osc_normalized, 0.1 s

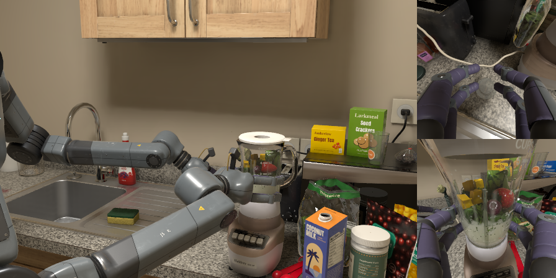R 735 -44 229, 86 46 -20, 47 -88 0, 99, tips 22 -60 176, 22 58 176, -22 55 176, -22 -56 176. L 748 167 110, 69 -33 -65, -43 -90 -1, 26, tips 22 23 176, 22 -23 176, -22 -25 177, -22 26 177. Camera 191 -967 594, 38 90 -22, 92 -39 0

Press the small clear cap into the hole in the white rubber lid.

[0.000, 0.000, 0.000, 0.000, 0.000, 0.000, -0.12, 0.000, 0.000, 0.000, 0.000, 0.000, 0.000, 0.000, 0.000, 0.000, 0.000, 0.000, 0.000, -0.014, -0.032, 0.141, -0.006, 0.001, -0.017, 0.64, 0.000, 0.000, 0.000, 0.000, 0.000, 0.000, 0.000, 0.000, 0.000, 0.000, 0.000, 0.000]
